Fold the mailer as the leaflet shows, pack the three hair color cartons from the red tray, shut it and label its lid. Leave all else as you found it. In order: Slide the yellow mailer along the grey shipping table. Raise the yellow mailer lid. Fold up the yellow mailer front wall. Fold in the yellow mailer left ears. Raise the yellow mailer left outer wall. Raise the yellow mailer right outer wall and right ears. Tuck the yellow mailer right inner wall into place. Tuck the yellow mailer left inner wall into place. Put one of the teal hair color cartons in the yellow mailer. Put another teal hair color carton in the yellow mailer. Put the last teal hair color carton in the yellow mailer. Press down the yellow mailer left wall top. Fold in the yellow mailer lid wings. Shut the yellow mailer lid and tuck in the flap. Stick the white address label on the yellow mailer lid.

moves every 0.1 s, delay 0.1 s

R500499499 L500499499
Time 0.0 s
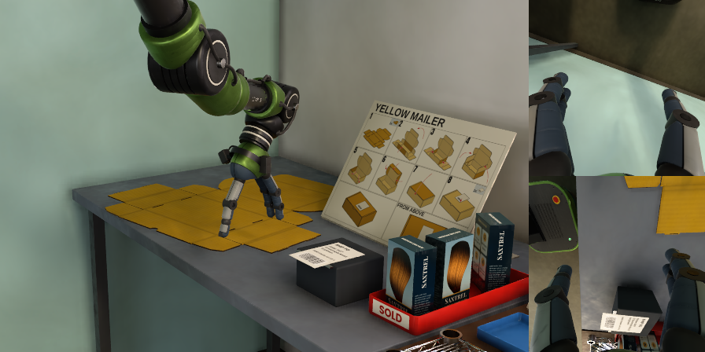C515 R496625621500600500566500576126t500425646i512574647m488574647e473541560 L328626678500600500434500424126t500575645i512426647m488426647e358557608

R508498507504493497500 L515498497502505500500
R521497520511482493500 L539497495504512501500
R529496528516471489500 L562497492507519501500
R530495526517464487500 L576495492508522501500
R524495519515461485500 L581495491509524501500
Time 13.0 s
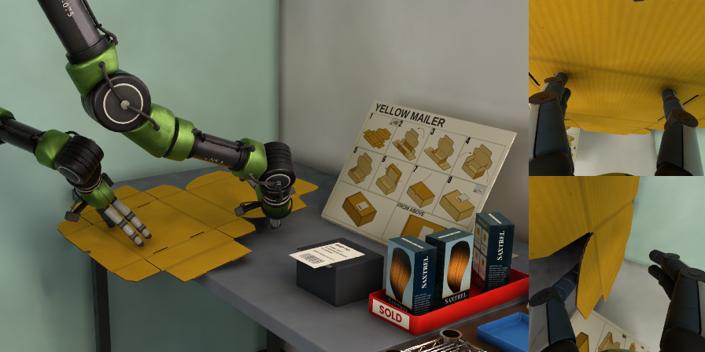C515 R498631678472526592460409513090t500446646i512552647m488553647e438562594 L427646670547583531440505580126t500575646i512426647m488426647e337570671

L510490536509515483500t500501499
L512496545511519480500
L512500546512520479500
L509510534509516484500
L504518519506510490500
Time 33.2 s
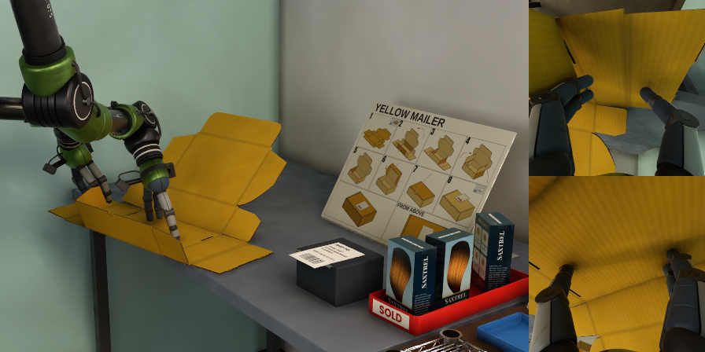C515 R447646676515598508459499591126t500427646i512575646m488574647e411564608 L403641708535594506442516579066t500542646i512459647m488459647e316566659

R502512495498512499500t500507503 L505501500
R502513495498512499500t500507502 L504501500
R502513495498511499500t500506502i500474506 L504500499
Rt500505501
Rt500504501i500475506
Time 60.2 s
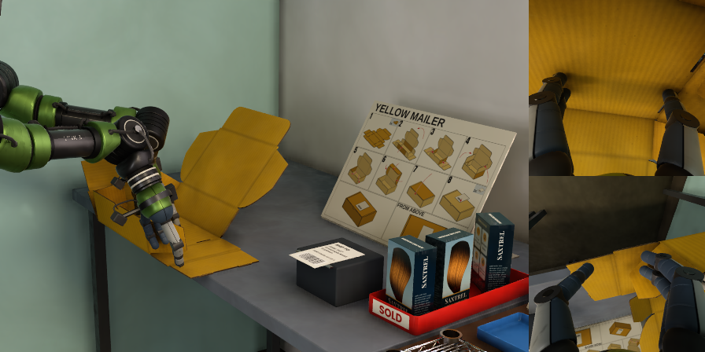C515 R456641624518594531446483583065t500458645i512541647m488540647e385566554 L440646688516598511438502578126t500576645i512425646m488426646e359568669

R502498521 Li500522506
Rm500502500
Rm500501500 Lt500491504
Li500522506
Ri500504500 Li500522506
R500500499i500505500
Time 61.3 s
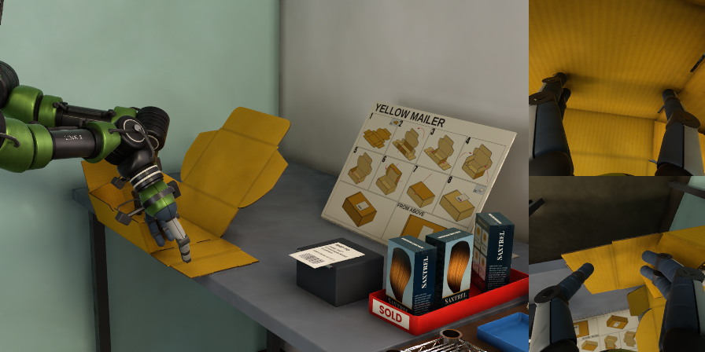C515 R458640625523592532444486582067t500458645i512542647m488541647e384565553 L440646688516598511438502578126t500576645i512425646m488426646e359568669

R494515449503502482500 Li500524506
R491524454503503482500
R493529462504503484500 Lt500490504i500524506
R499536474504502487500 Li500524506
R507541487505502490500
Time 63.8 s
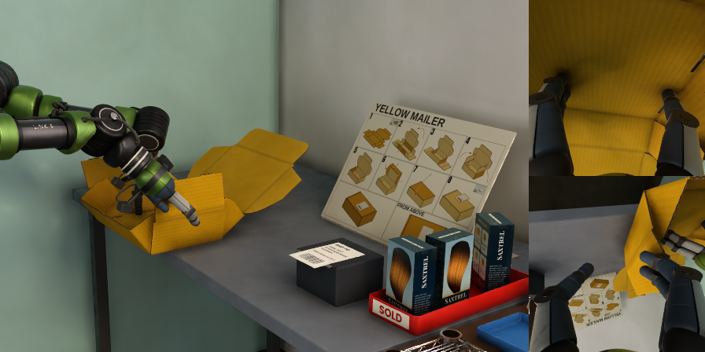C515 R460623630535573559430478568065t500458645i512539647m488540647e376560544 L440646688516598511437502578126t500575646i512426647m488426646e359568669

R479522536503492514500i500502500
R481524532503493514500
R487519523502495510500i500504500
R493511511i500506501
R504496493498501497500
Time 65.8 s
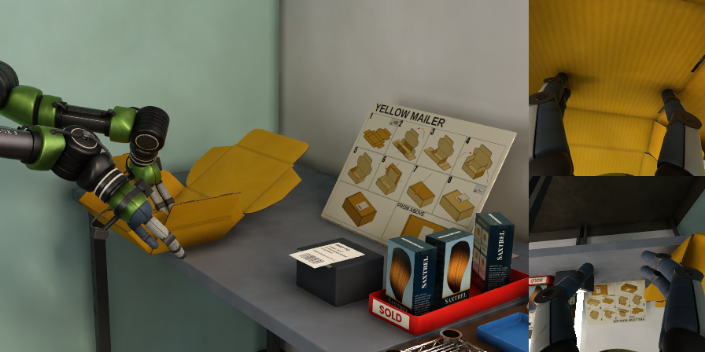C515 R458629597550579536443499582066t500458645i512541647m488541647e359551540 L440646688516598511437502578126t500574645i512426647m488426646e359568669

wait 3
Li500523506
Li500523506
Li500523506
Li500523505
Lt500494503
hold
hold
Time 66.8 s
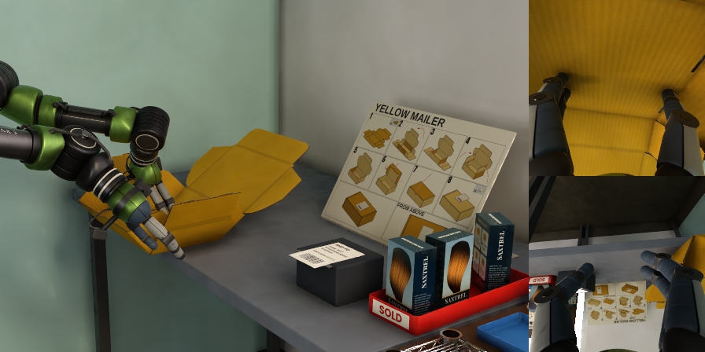C515 R458629597550579535443500582066t500458645i512541647m488541647e360551540 L440646688516598511437502578126t500575646i512427647m488426646e359568669

hold
R510493505511509501500t500492500i500507500m500508500 L496495501501501502500
R520486508522519503500t500484500i500516500m500516500 L495481500501505502500i500522506
R528481511530527504500t500479500i500521500m500521500 L491469494499517501500t500495501i500519505
R529480511532530505500t500483500i500517500m500517500 L487462487497530501500t500502499i500500501
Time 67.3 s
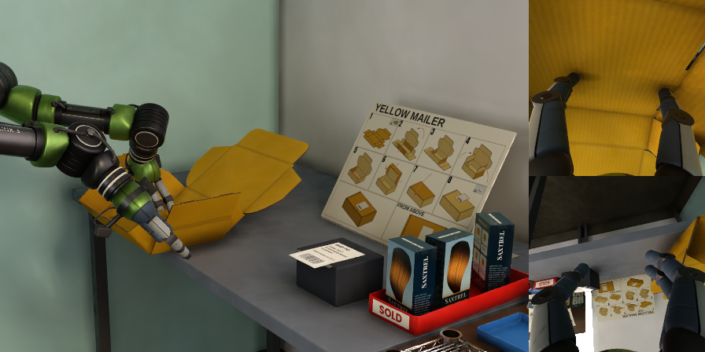C515 R462627598553575539454487588086t500448646i512551647m488551647e358552544 L439643688515598510439501580118t500570648i512444651m488426646e358569669

R528480511531531505500i500510499 L482464481496540500500t500505498i500484497
R527481511531532505500 L480468479495544500500t500505498i500481495
R526483512530532505500 L481475478495546500500t500504498i500486495
R526485512529533506500 L482481478494546501500t500502499i500493497
R525487513528534506500 L482487478494547501500
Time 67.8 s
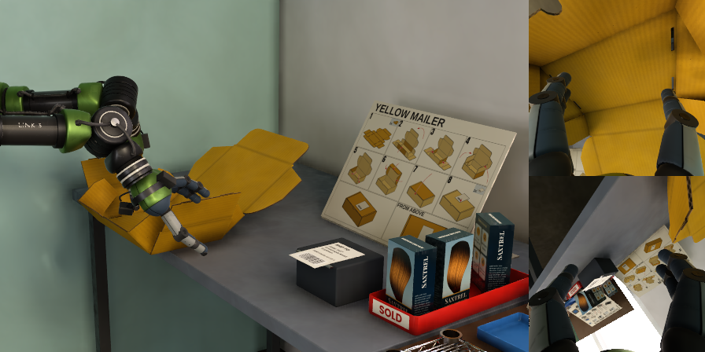C515 R474619603568560542496445584113t500434646i512564647m488564647e360557554 L433630680516599494492507599126t500575646i512428648m488426646e341570669

R524488514528534506500 L482493479494547501500
R523489515527535506500 L482499479494546500500
R522490515526535507500 L483507479494544500500i500499500
R521490515526536507500 L486525484495534500500
R520492515525536508500 L491541489497523500500
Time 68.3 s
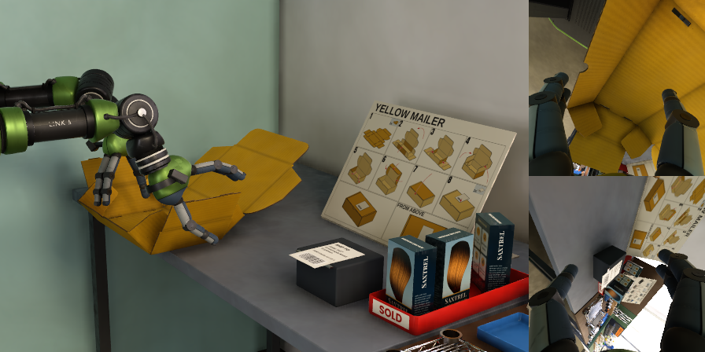C515 R484614609581553526536420548113t500434646i512564646m488564647e370562558 L426629671505597478553516583126t500575645i512426647m488426646e328569669

R520493515524537508500 L495548495
R520494516524537509500 L498542498499505500500
R519495516523537509500 L499527499
R518496516523537510500
R517498517522537510500 L497508499
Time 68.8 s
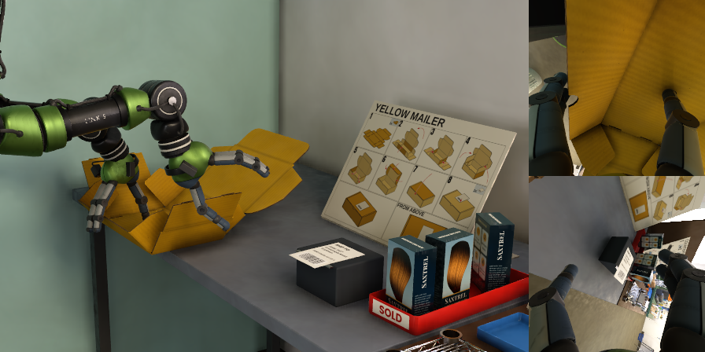C515 R492611614582557501557418494113t500434646i512564646m488564647e383567565 L424643669503597476565516574126t500576645i512426647m488426646e327569669

R517499517522538511500
R517500518521538512500
R516501518521538513500 Lt500498501
R515502518521537514500
R514503517521537514500 Lt500498501
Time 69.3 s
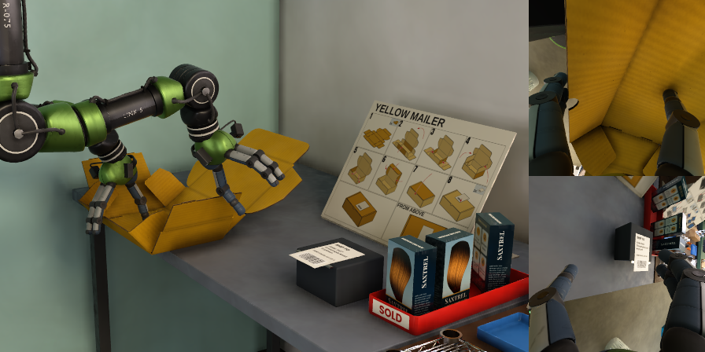C515 R499611621566572480551438440113t500434646i512564646m488564647e398570574 L424644669504597478566514574126t500576645i512426647m488426646e326569669

R514504517521537515500 Lt500498501
R513505517521537516500
R513507518521536517500 Lt500497501
R512509517521536517500
R511510518521535518500
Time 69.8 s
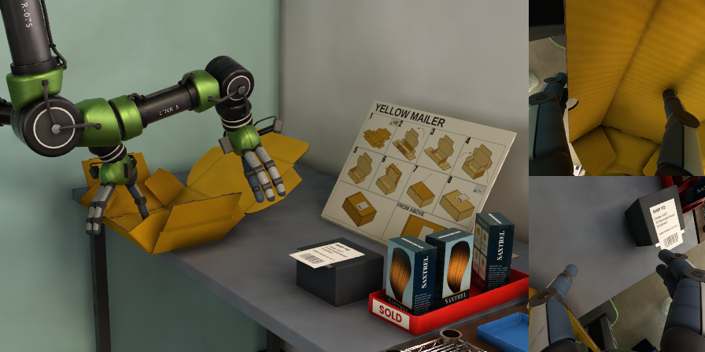C515 R504614628536591478519469407113t500434646i512564646m488564647e411570582 L424644669504597478566514574126t500576645i512426647m488426646e326569669

R510512517521534519500
R509513518522532521500
R508515518523531522500
R507517518523530524500
R506520519523530525500
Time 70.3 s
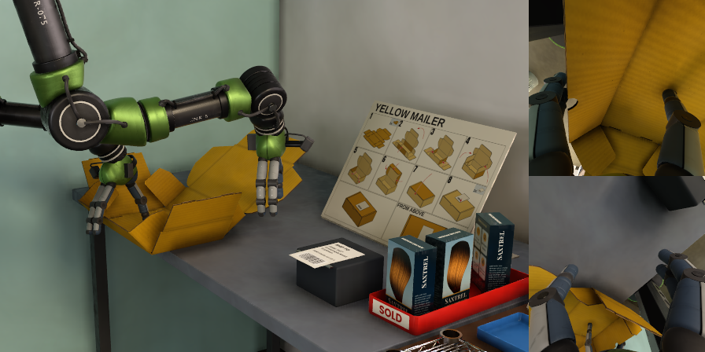C515 R507620636501600499477499403113t500434646i512564646m488564647e422568586 L424644669504598478566514574126t500575645i512426647m488426646e326569669

R506521519523529525500 Lt500497502
R504523519523528526500
R503525519523527527500
R501527519523526528500
R500529520523525529500
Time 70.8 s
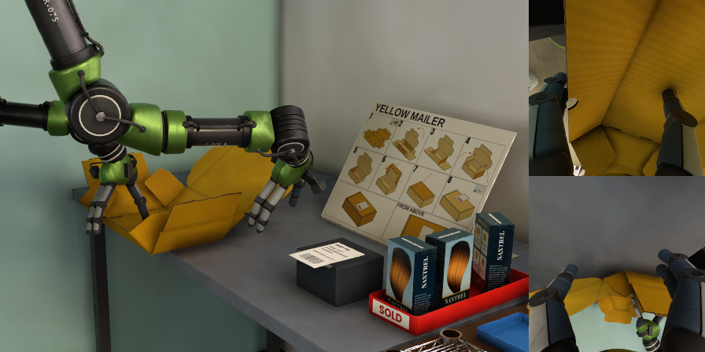C515 R508629644471589536438512422113t500434646i512564646m488564647e432565586 L424644669504598478566514574126t500575646i512426647m488426646e326569669

R499528518522523527500
R499521513516516520500
hold
Lt500497501
hold
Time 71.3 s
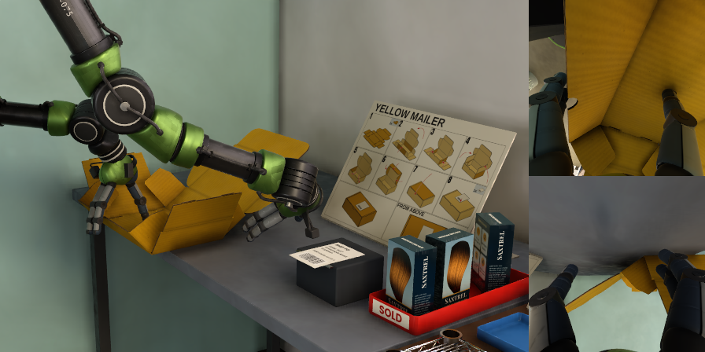C515 R508637651460566564418506442113t500434646i512564646m488564647e442561587 L424644669504598478565514574126t500575646i512426647m488426646e326569669

hold
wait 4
R498500500 Lt500496501
hold
hold
hold
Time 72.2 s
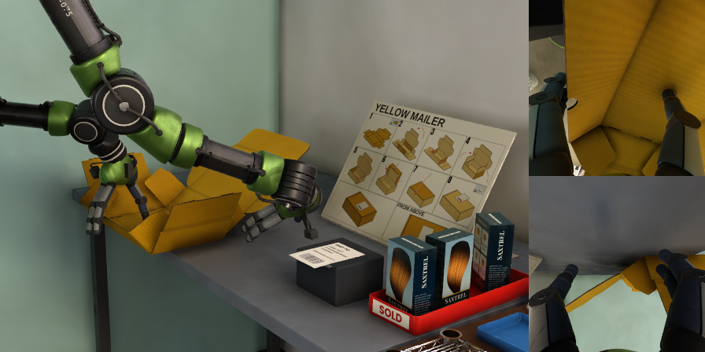C515 R508638651460566564418506443113t500434646i512564646m488564647e442561587 L424644669504598478566514574126t500575645i512426647m488426646e326569669

L501505496497493503500
L505505493497486503500
L508506491497480503500
R499499502 L509506491497478503500
R494499508502496501500 L509506492497478502500m500500501
R488498515503492502500 L509506493496478502500
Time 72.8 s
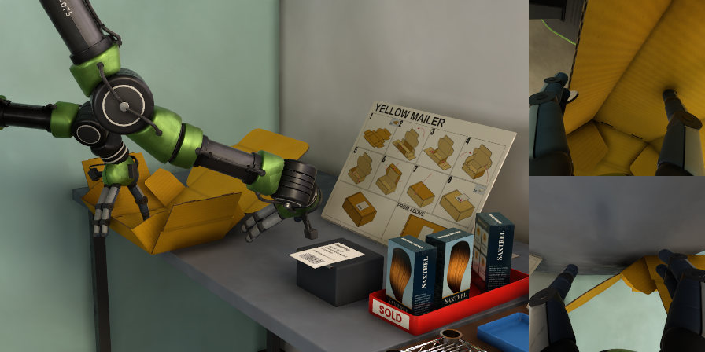C515 R508638651460566564418506443113t500434646i512564646m488564647e442561587 L427644667508597479551514585126t500576645i512426647m488426646e329569670

R483497522504489502500 L509506494496478502500t500495503
R482494524504488502500 L509506495496477502500m500502501
R483488520504489503500 L509507495497477503500t500494503m500503501
R486480513504491503500 L509507497496478503500t500493503
R484478503505494503500 L505507498496483502500
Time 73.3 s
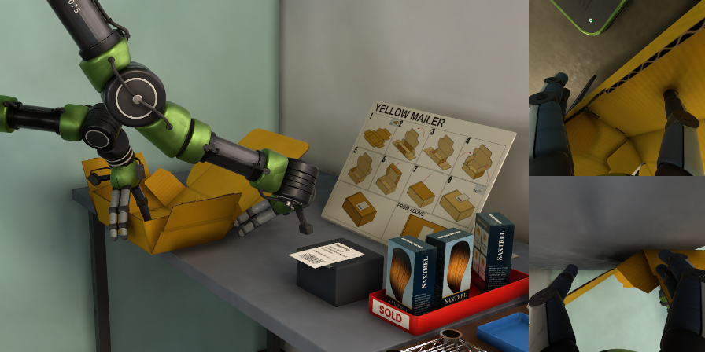C515 R502636658450561561427507432113t500434646i512564646m488564647e446558591 L433644664515597482524514596126t500577645i512426647m488425647e336570670

R481480495506497503500 L501507499496490502500t500492504
R477483490507499502500
R475484488508500502500 Lt500491504
R474485488508501502500m500500499
R474485488507502502500 Lt500490503
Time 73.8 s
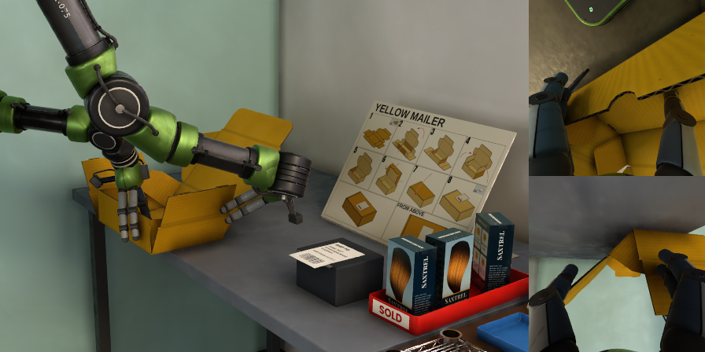C515 R494628657445555563430511429113t500434646i512564646m488564647e438563587 L435644664517597485511513598126t500577645i512426647m488427647e340570669

R474485491505503502500t500501500 Lt500490503
R474484493504505502500 Lt500489503
R474482495503507502500
R473481496503508502500 Lt500489504
R474484500502510503500 Lt500488504
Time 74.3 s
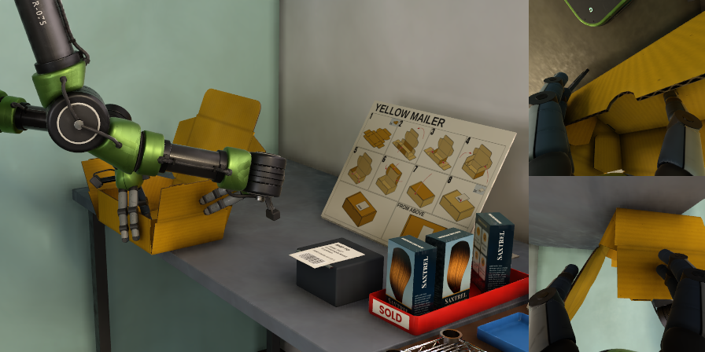C515 R484622653447548570426514434112t500435646i512564646m488564646e422568582 L435644664517597485511513598126t500577644i512426647m488426647e340570669

R475489504502512505500
R476494509502515508500 Lt500488505
R478498512502516509500
R484504513501517510500 Lt500487505m500501500
R489511512500518510500m500500501 Lt500487505
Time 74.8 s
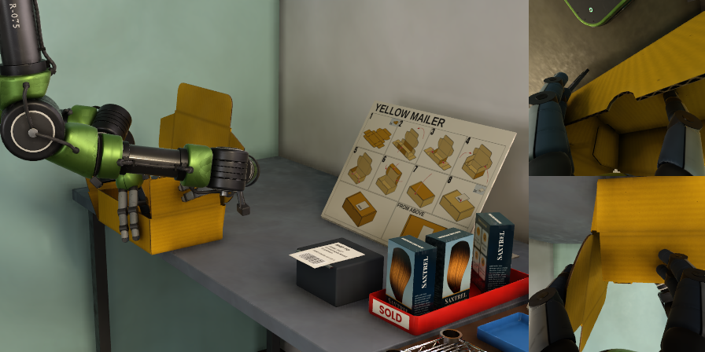C515 R475617655457543580414509449112t500435646i512564646m488564646e405570578 L435644664517597485511513598126t500577645i512426647m488426647e340570669

R491516510499516509500
R489519509499514508500
R488520507500511505500i500498501 Lt500486506m500499501
R487521506500508502500
R489521505502504497500
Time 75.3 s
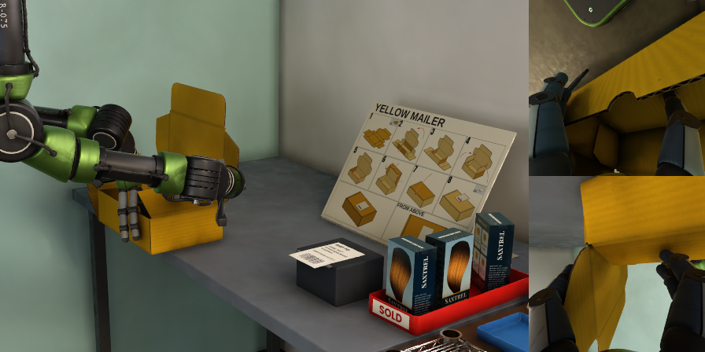C515 R471622659469538587405497468113t500435645i512565646m488564647e397570575 L435644664517597485511513599126t500576645i512426647m488426646e340570669

R489524506502502492500 L496507499495499502500t500485505m500502500
R493518506503502492500 L494507501495503503500
Rt500501500 L491507501495508503500m500502500
L491507500495508502500
L493507499494505502500
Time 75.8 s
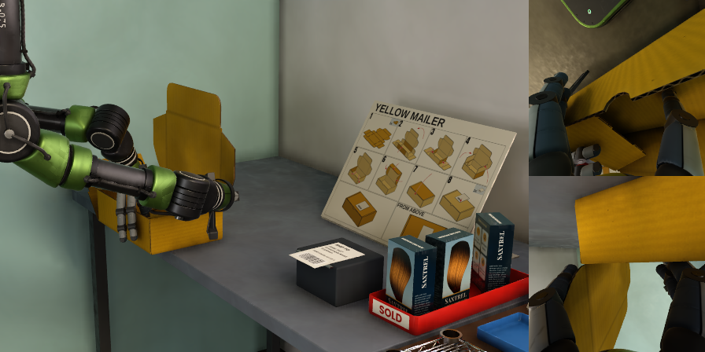C515 R469629661474537589404502471113t500434645i512564647m488564647e396570574 L434644664516598485515512598126t500575646i512426647m488426647e339570669

L495507499494502502500
hold
hold
hold
L495497499495501502500t500489501i500509500m500508500
L493486500495502502500t500488500i500512500m500512500
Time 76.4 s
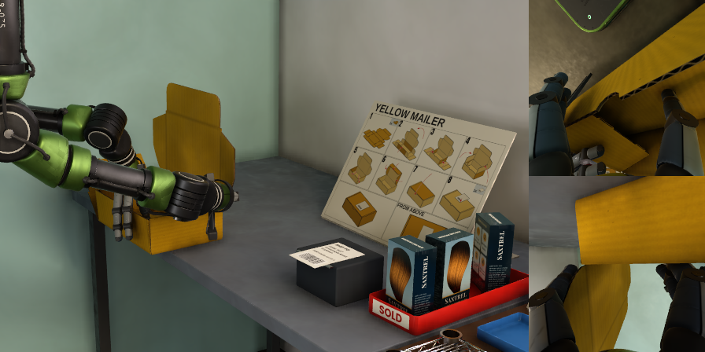C515 R469629661475537589404503472113t500434645i512564647m488564647e396570574 L433644664515598484520513597126t500574646i512426647m488426647e338570670

L494474500i500511500m500511500
Rt500501501 L497463500t500491498i500510499m500510499
L499458500498499500500t500491499i500510499m500511499
Ri500498501 L501458499499496500500t500489500i500510500m500511500
R498502500 L505468494499491499500t500488500i500512500m500512500
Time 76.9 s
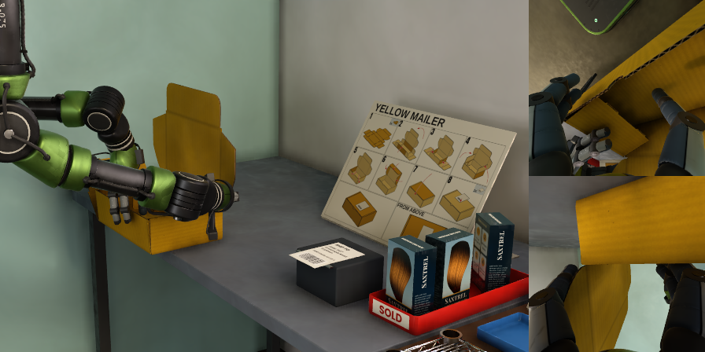C515 R469629661475537589404503472114t500434645i512565646m488564647e396570574 L431634664513597480521517596098t500558645i512443647m488444647e335570670

L508480489499487498500t500488500i500512500m500513500
R497502501t500502500 L510491485499483497500t500489500i500512500m500512500
R497502501500499498500t500503501m500499500 L511495484499482497500t500498500i500501500m500502500
Rt500506502i500495501m500496501 L512496484499481497500t500490499i500507500m500507500
R497502501i500496501 L512496484499481497500t500499500i500501500m500501500
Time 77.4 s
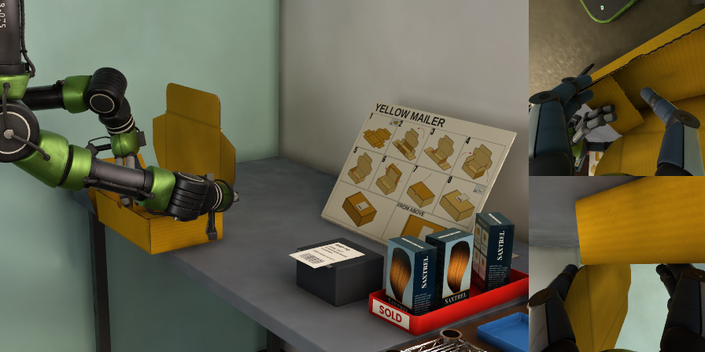C515 R469629661475537589404503472113t500435645i512565647m488564647e396570574 L435625660520596482504518598067t500543646i512458647m488459647e338570670

Rt500504501 L512496484499481496500t500490499i500508499m500508499
Rm500499500 L512496483499482496500t500499500i500503500m500501500
L512496483499482496500t500494500i500505500m500505500
Rt500501500m500501500 L512496483499482497500t500502500i500500501m500499500
Ri500498501 L511496483499481497500i500499500m500499500
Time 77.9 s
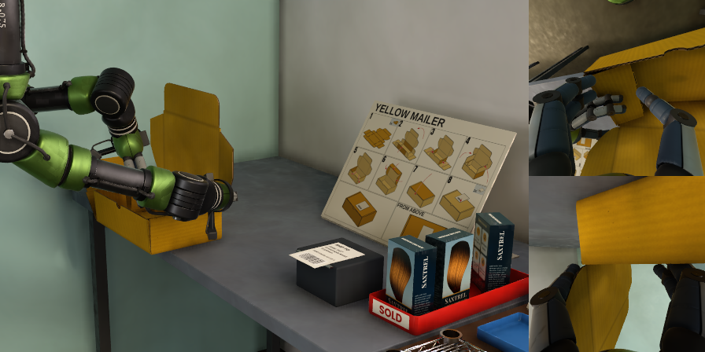C515 R468629661475537589404503471108t500438646i512564647m488561648e396570574 L441624654529595487479519596056t500536645i512463646m488464646e345570668

Rt500499500m500502500 L511496484499481497500t500503500
Ri500498500 L511496484499481497500
Ri500498500m500501499 L511496485499482497500
Rt500503501i500497501m500499500 L508497489499488497500
Ri500496501
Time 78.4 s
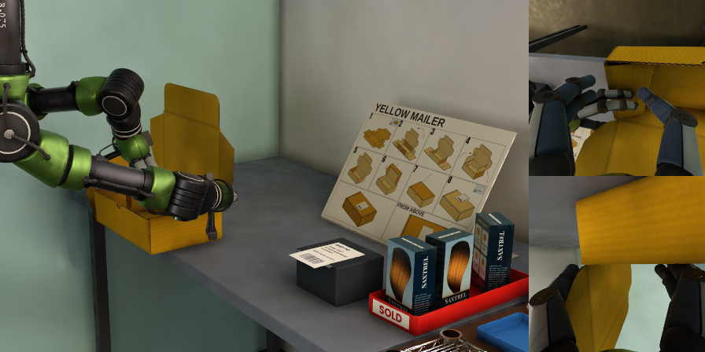C515 R468629661474537589404503471111t500436646i512564647m488562648e396570574 L446622647535593495455522587058t500538645i512463647m488463646e353569665

hold
Ri500497501 L499500499
Rt500502500 L499508500
L499516500
L499521500
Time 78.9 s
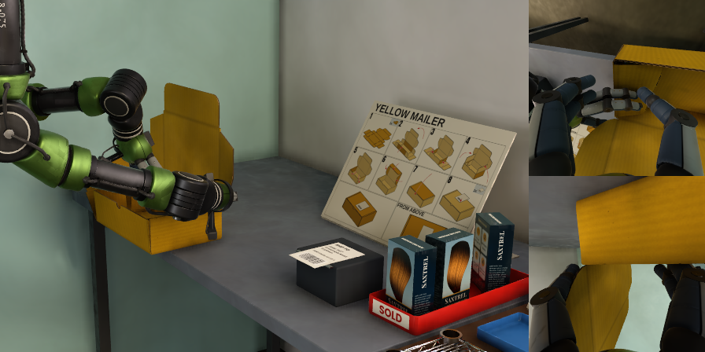C515 R468629661475537589404503471109t500437646i512564647m488562648e396570574 L447622646537593496451523584058t500538645i512462647m488463646e354569664

Rt500501500 L499521499
Ri500498500m500501499 L500519498
Rt500499500 L500518497
Ri500499500m500502499 L501517496
R498501500t500499500 L502517495
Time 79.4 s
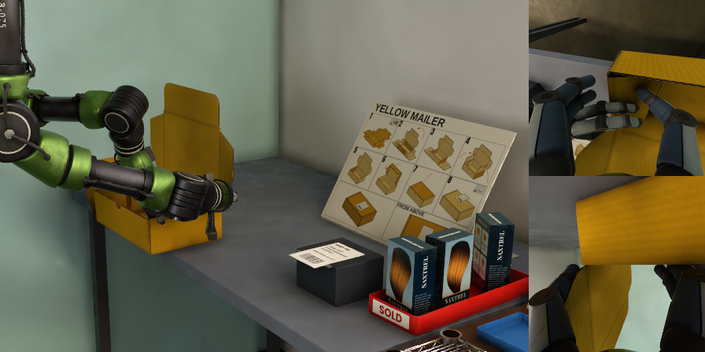C515 R468629661475537589404503471109t500437646i512563647m488562647e396570574 L448630645537593496451523584058t500538645i512462647m488463646e355569664

L502512496t500501501
Rm500501500 Lt500501501
Ri500501500
Rm500501500 L499501499
hold
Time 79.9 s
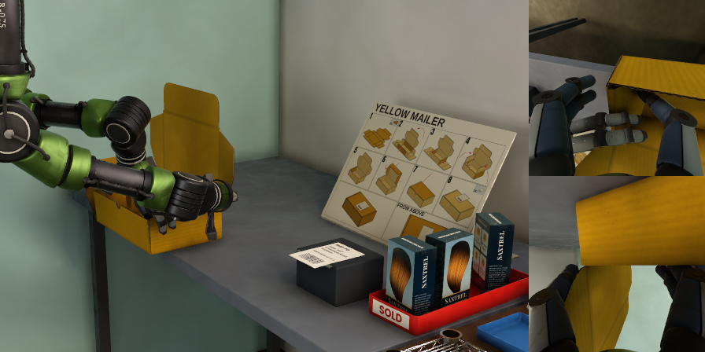C515 R468629661475537589404503471112t500435646i512564647m488564647e395570574 L448635644537593497451523584059t500539646i512462647m488463646e357569663

hold
Ri500499500
R501499499 Li500505500m500505500
R508492495m500499500
R516484490 Li500505500
R523476482 Lt500498500i500501500m500501500
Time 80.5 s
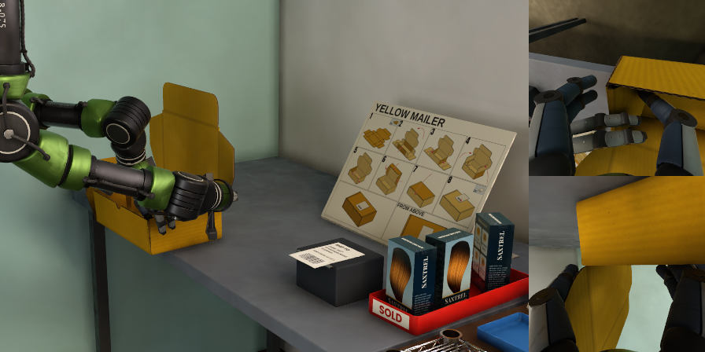C515 R469628661475537589404504471112t500435646i512564646m488564647e396570574 L448635644537593497451523584056t500539646i512465647m488466646e357569663

R527472474t500499500m500501500 L499501500500499501500t500492499i500504500m500503500
R529469467m500501500 L500505501501499502500t500491498i500504499m500504499
R529469463499498499500 L502508503502499503500t500491498i500506499m500506499
R528472460498495494500 L503511504502499504500t500492499i500506499m500507499
R527478459495490489500 L504513504503498505500t500494500
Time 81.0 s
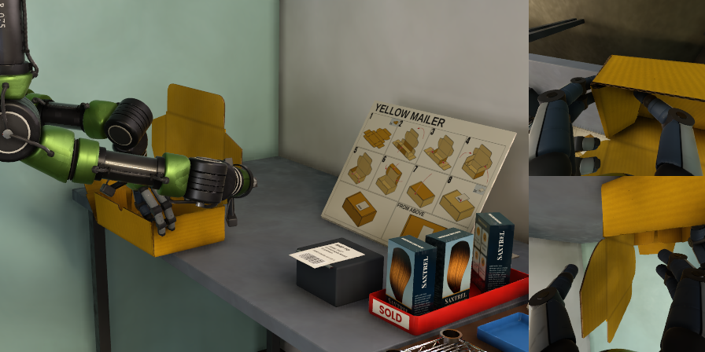C515 R480617650475538589404504471113t500434646i512564647m488564647e397570576 L449636644535594498450521584045t500532644i512469646m488470646e358568662

R525483458493485483500 L503514504503498505500t500497501m500505500
R524486458491481478500 L503515504504498504500t500500501i500504500
R523488458490479476500 L503516505504498504500i500503500
R520490463490480477500 L502515504505499504500t500502500i500502500m500502500
R513493475493486485500 Lm500501500
